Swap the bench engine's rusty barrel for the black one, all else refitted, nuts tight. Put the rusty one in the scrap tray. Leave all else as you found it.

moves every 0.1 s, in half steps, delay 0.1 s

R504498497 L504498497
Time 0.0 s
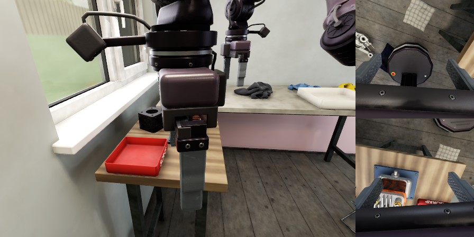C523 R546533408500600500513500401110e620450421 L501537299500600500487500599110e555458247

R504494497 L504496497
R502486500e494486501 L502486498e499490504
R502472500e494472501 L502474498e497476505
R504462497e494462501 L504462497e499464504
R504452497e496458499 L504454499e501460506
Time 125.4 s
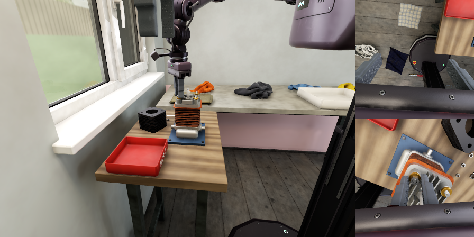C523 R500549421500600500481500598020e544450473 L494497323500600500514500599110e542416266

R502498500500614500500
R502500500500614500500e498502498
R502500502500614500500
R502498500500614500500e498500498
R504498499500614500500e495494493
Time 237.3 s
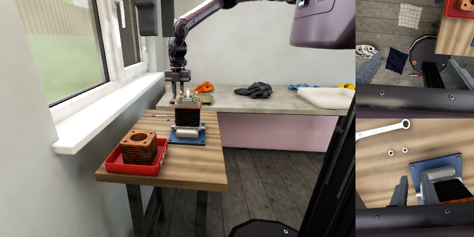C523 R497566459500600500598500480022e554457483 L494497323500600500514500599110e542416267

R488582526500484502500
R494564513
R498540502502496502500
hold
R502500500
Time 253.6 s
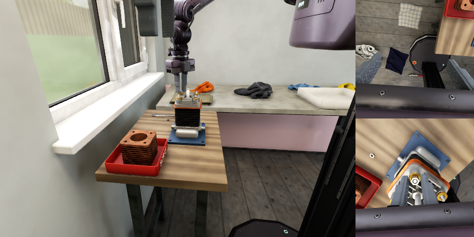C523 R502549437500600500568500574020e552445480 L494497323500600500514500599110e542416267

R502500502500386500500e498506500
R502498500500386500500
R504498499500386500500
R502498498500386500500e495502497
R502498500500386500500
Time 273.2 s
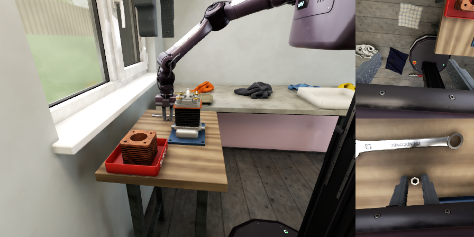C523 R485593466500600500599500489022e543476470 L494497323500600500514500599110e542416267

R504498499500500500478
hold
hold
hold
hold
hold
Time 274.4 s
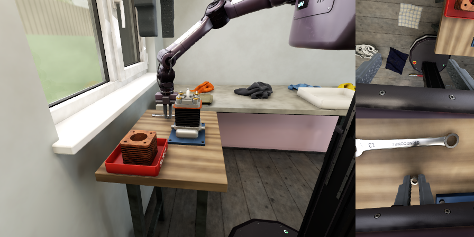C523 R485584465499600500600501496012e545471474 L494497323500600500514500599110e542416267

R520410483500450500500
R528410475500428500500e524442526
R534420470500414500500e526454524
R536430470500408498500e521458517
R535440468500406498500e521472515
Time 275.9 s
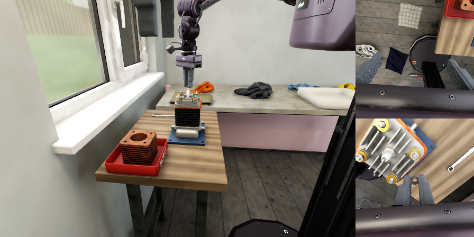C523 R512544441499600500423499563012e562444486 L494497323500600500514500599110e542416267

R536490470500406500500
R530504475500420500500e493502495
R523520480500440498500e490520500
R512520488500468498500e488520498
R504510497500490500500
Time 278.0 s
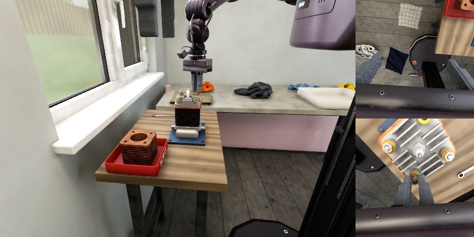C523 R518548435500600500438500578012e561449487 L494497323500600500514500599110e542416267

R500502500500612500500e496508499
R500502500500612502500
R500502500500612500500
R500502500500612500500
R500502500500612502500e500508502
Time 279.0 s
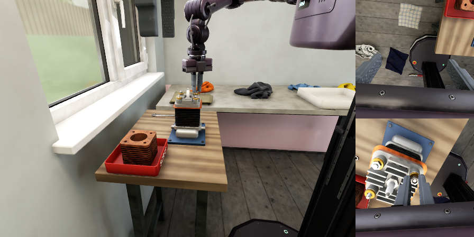C523 R518548435500600500600500504012e563454488 L494497323500600500514500599110e542416267

R502500502500612500500
R502500502500612500500
R502500500500610500500e493492495
R502500502500610500500
R502500502500610500500e495496497
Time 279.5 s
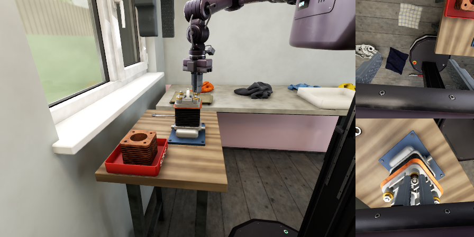C523 R518548435500600500552500415012e563455489 L494497323500600500514500599110e542416267

R502500502500610500500
R502500500500610500500
R502500500500602500500
R502498500500564500500
R502498500500522500500
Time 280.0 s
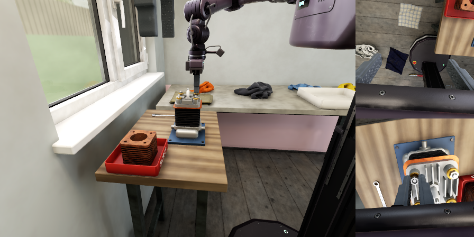C523 R518548435500600500468500405012e563457489 L494497323500600500514500599110e542416267

R502498500500504500500
hold
hold
R502498500500500500510
R502498500500500500508
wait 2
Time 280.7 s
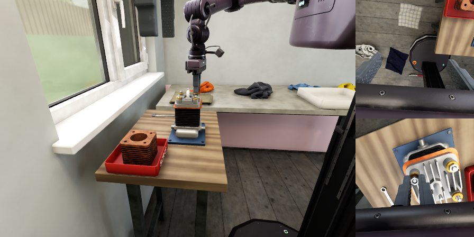C523 R518548435500600500464500407014e563457489 L494497323500600500514500599110e542416267

hold
R502500500
R502500500500492500500
R502500500500450500500e493488495
R502498500500408500500
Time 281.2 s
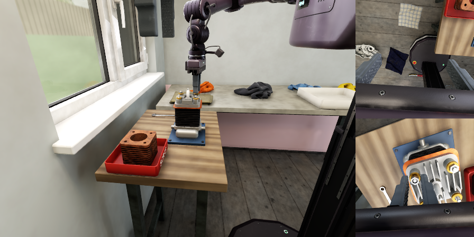C523 R518549436500600500489500401020e563456489 L494497323500600500514500599110e542416267

R502496500500390500500
R504498499500386500500
R504500499500386500500e493490495
R502500500500386500500
R500498498500386502500
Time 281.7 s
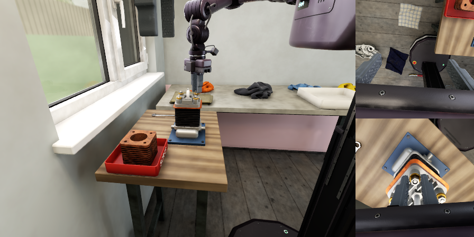C523 R518548436500600500583500444020e562454488 L494497323500600500514500599110e542416267

R502500500500386500500e493488495
R504498499500386500500
R502498500500386502500
R502498500500384502500e493488493
R502498500500386500500
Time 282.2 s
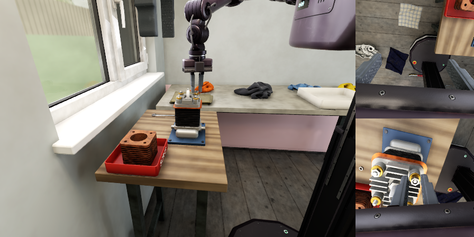C523 R518548436500600500593500537020e562451488 L494497323500600500514500599110e542416267

R502498498500386500500
R502500500500386500500
R502498500500386502500e495486495
R502498500500386502500
R504498499500386500500
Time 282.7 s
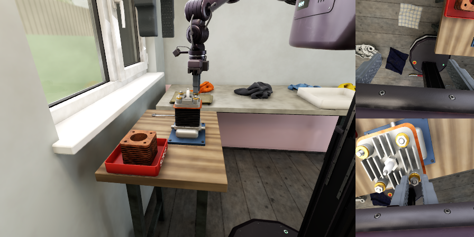C523 R518548436500600500499500600020e561448487 L494497323500600500514500599110e542416267

R504500499500384500500e490484489
R502498500500384500500
R502498498500386500500e498502500
R502498500500388500500
R502500502500386500500
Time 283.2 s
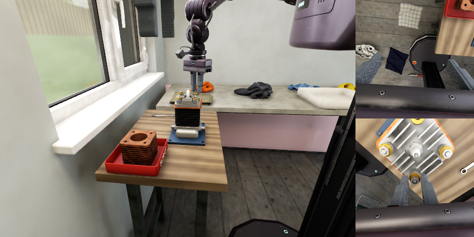C523 R518548435500600500416500555020e561446486 L494497323500600500514500599110e542416267

R500498500500386502500
R502498498500394502480e498506500
R502498500500434500500
R504500499500478498500
R502500500500496500500
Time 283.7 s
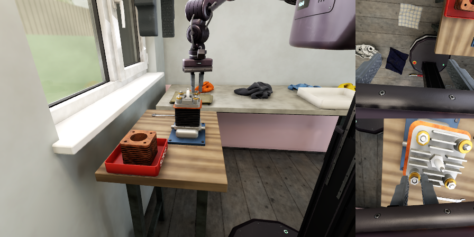C523 R518548436500600500401500485020e561446486 L494497323500600500514500599110e542416267

hold
hold
R502498500500508500500
R502498500500550500500
R502498500500592500500
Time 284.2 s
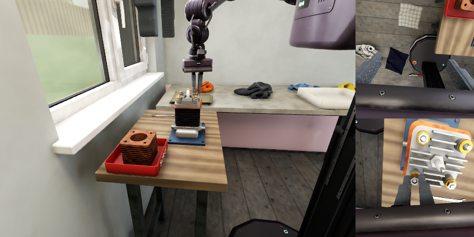C523 R518548436500600500400500500012e561447486 L494497323500600500514500599110e542416267

R502498500500610500500
R502498500500614500500
R500498500500614500500e498508500
R500498500500614500500
R500498500500614500500
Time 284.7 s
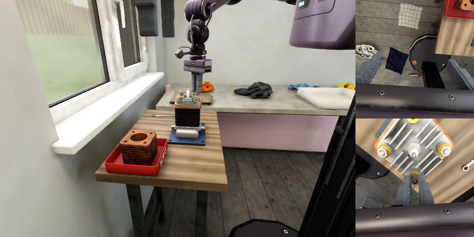C523 R518548435500600500452500588012e562450488 L494497323500600500514500599110e542416267

R500498500500616500500e500508502
R500498500500614500500
R500498500500614500500
R500498500500614500500
R500498500500614500500e495508497
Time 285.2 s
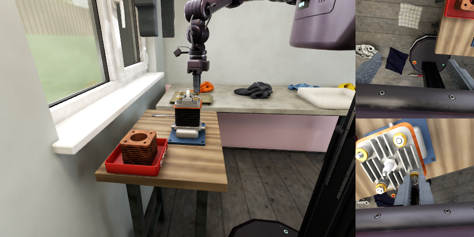C523 R518548435500600500556500583012e563454488 L494497323500600500514500599110e542416267

R500498502500614500500
R500498502500616500500
R500498502500616500500e498504498
R500498502500614500500
R500498502502614500500e493496497
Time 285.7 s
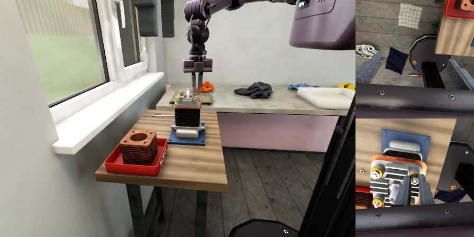C523 R518549435500600499599500489012e563456489 L494497323500600500514500599110e542416267

R502498502500614500500e493494493
R502500502500614500500
R502500502500614500500e498506498
R502500502500614500500
R502500502500616500500e493490495
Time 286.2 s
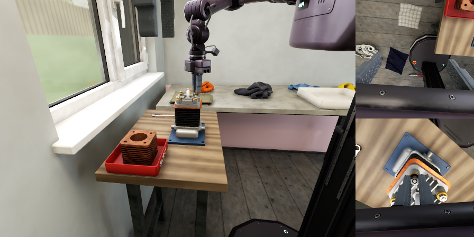C523 R518549435500600500525500403012e563456489 L494497323500600500514500599110e542416267

R502500502500614500500
R502500502500606500510
R502498500500566500508
R502498500500522500500
hold
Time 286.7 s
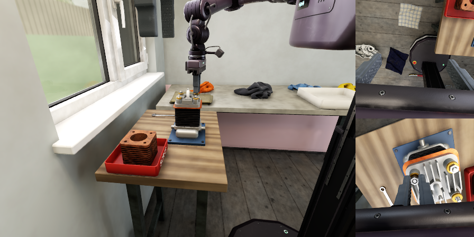C523 R518549435500600500464500407012e563456489 L494497323500600500514500599110e542416267

R502498500500500500500
hold
R502500500500492500500
R502500500500452500500e493488495
R502500500500408500500
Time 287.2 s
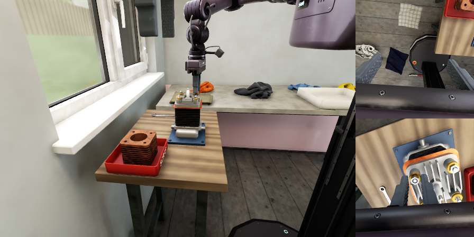C523 R518549436500600500489500401020e563455489 L494497323500600500514500599110e542416267

R502498498500388500500
R504498497500386500500
R502498500500386500500e493488495
R502498500500386500500
R502498500500386502500
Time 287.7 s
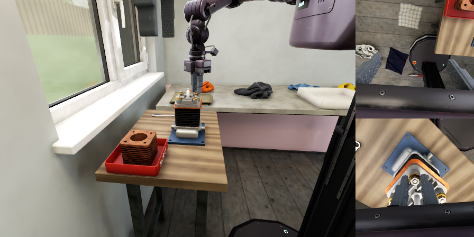C523 R518549436500600500576500435020e562453488 L494497323500600500514500599110e542416267

R504500499500386500500e495488497
R502498500500386500500
R502498500500386500500
R502498500500386502500e493486493
R502498500500386502500
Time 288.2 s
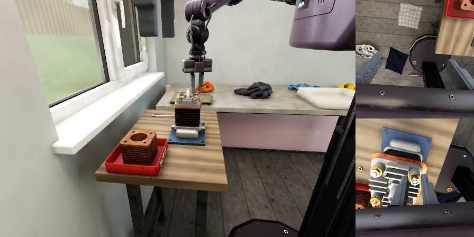C523 R518549436500600500593500537020e562449487 L494497323500600500514500599110e542416267

R502498500500384500500
R502500500500386500500e493488493
R502500500500386502500
R504498497500386500500
R504498497500386500500
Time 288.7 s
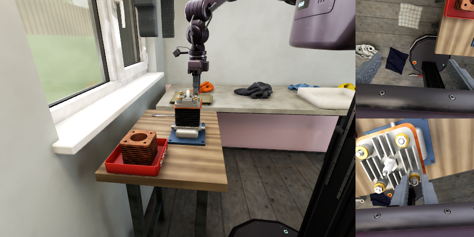C523 R518549435500600500509500600020e561446486 L494497323500600500514500599110e542416267

R502498500500386500500
R502498502500386500500
R502498500500386502500
R502498500500386502500e500512502
R502500500500384500500
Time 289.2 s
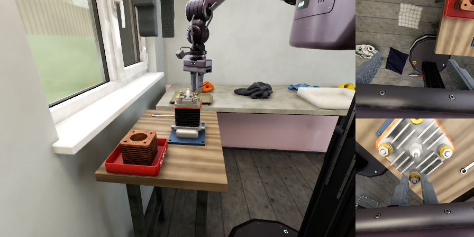C523 R518548435499600500416500555020e561446486 L494497323500600500514500599110e542416267

R502500500500386500500
R500498500500394500480
R502498500500434500500
R502498500500478500500
hold
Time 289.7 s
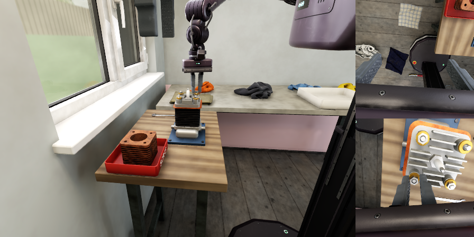C523 R518549436500600500401500484012e561445486 L494497323500600500514500599110e542416267

hold
hold
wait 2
R502498500500548500500
R502498500500596500500e498508500
R502498500500612500500
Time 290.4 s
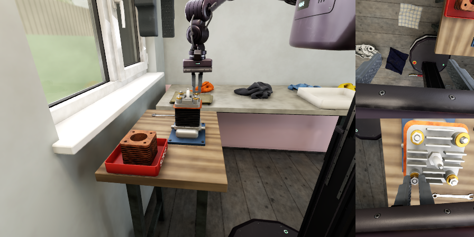C523 R518549436500600500405500531012e561446486 L494497323500600500514500599110e542416267

R502498500500614500500
R500498500500614500500
R500500500500614500500e498508500
R500500500500614500500
R500500500500614500500
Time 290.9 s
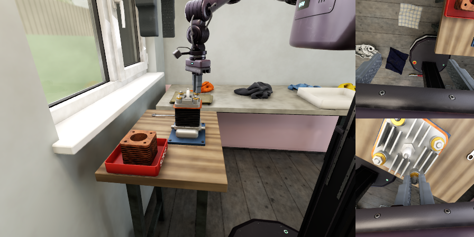C523 R518549435500600500472500596012e562450487 L494497323500600500514500599110e542416267

R500500500500614500500
R500500500500616500500e498508500
R500500500500616500500
R500500502500614500500
R500500502500614500500e500508502
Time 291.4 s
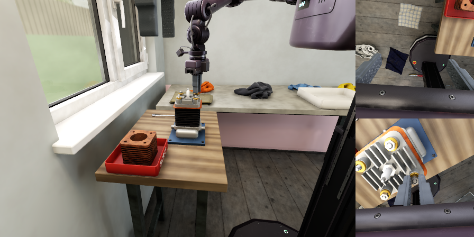C523 R518549435500600500573500569012e562453488 L494497323500600500514500599110e542416267

R500500502500616500500
R500500502500614500500
R500500502500614500500
R500500502500614500500e498508498
R502500502500614500500
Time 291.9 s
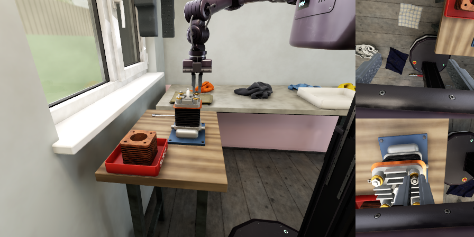C523 R518549435500600500594500467012e563456489 L494497323500600500514500599110e542416267

R502500502500614500500e498504498
R502500502500614500500e493490495
R502500502500614500500
R502500502500614500500e495502497
R502500502500614500500
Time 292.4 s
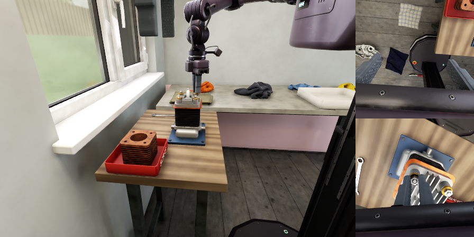C523 R518549435500600500515500401012e563456489 L494497323500600500514500599110e542416267

R502500502500606500510
R502500500500566500508
R502500500500524500500
hold
hold
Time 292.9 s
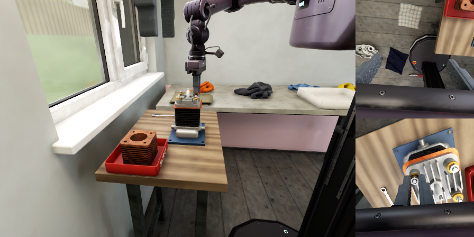C523 R518549436500600500463500407020e563457489 L494497323500600500514500599110e542416267

hold
R504498499500492500500
R504498499500450500500e498490500
R502498500500408500500
R500498498500390500500
